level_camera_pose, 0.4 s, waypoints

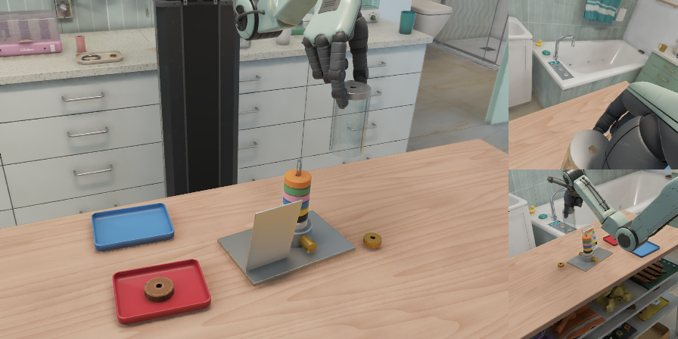R 167 289 799, 26 95 -17, -56 0 -83, 34, tips 19 20 148, 20 92 150, 8 54 76, -14 52 67. Camera 1438, 1 48 88, 100 -3 0
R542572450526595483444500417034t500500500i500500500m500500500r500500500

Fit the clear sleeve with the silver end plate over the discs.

R523575448525595483444500417019t501513498i502487498
